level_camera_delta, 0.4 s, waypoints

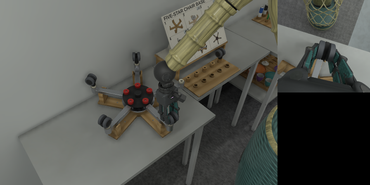R 96 884 729, 11 98 -14, -79 0 -61, 41. Camera 1033, -3 71 70, 100 4 0

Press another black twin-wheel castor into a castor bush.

R500504500500500500490
